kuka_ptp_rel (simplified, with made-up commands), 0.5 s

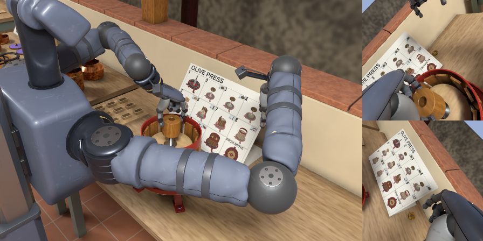R joints 100 68 -79 100 99 -73 -2, 540 -310 322, 0 0 -100, 82 57 0, 49, tips 15 3 124, 15 91 125, 6 44 74, -10 40 66, -21 39 59. L joints 100 8 -83 121 66 -94 92, 381 -87 261, -1 0 -100, -95 33 1, 33, tips 16 -14 124, 15 -80 125, 6 -45 63, -10 -43 56, -22 -42 51. Torso joints 624. Base. Camera -214 -695 833, 60 57 -56, 71 -70 4

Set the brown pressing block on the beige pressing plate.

R: PTP_REL {A1 -0.06, A2 0.04, A3 -0.02, A4 0.03, A5 -0.01, A6 0.08, A7 -0.02}
R: GRIP(49.0)
L: PTP_REL {A1 -3.37, A2 -0.19, A3 -5.49, A4 1.20, A5 -5.86, A6 2.41, A7 2.57}
L: GRIP(18.3)
L: SET_thumb({thumb_x -0.3, thumb_y 1.0, thumb_z 1.0})
